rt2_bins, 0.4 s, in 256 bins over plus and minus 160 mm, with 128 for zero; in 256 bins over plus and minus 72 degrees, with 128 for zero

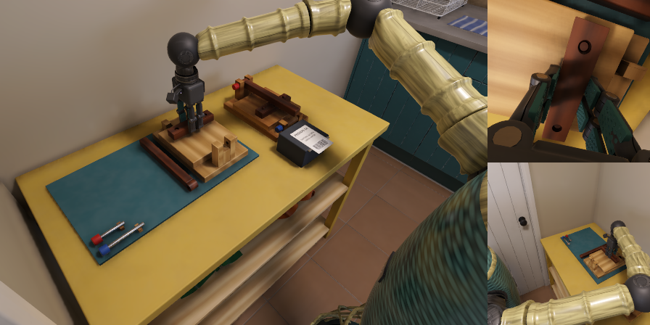R 840 -145 91, 1 0 -100, 99 -15 1, 33. Base. Camera 278 367 670, 40 -58 -71, -80 -60 4

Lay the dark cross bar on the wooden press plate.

0 128 128 122 128 128 128 201 128 128 128
